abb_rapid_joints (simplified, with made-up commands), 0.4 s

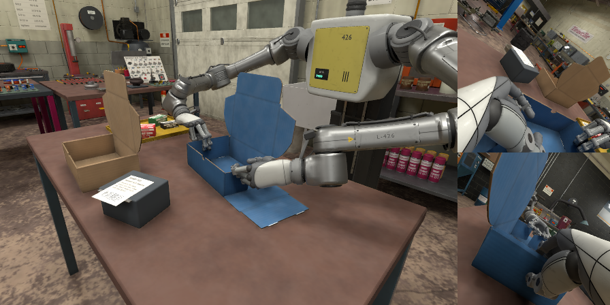R joints 44 51 -46 91 124 -57 -67, 600 -136 45, -6 46 -89, 2 89 46, 7, tips 19 52 131, 27 76 135, 7 76 134, -11 47 61. L joints 44 62 -69 112 133 7 21, 597 100 78, -2 -98 -21, -99 0 11, 14, tips 16 -30 122, 18 -72 124, 6 -47 80, -11 -43 71. Torso joints 702. Base. Camera 988 640 383, -50 -78 -38, -84 54 1
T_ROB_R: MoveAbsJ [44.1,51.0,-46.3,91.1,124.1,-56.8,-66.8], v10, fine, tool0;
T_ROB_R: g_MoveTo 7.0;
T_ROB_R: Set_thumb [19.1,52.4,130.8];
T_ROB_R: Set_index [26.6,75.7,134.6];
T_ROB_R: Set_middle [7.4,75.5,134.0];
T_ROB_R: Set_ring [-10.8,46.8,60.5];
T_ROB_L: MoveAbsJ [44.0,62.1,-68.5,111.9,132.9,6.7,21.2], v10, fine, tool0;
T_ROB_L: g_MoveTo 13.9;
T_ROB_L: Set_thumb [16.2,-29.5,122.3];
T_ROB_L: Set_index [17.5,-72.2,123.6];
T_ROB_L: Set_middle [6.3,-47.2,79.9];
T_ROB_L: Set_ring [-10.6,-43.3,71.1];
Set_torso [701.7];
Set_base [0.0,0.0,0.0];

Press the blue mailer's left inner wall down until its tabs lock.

T_ROB_R: MoveAbsJ [44.0,50.3,-46.8,90.4,123.7,-56.7,-66.9], v20, fine, tool0;
T_ROB_R: g_MoveTo 0.2;
T_ROB_R: Set_thumb [20.3,70.5,122.9];
T_ROB_R: Set_index [23.8,65.5,133.0];
T_ROB_R: Set_middle [6.5,65.2,131.5];
T_ROB_R: Set_ring [-11.6,46.2,60.3];
T_ROB_L: MoveAbsJ [43.6,61.8,-68.4,111.3,133.2,5.9,21.9], v20, fine, tool0;
T_ROB_L: g_MoveTo 14.8;
T_ROB_L: Set_thumb [16.1,-29.6,122.3];
T_ROB_L: Set_index [12.5,-72.1,123.0];
T_ROB_L: Set_middle [6.2,-47.4,80.1];
T_ROB_L: Set_ring [-10.6,-43.3,71.6];
Set_torso [700.4];
Set_base [0.0,0.1,0.0];
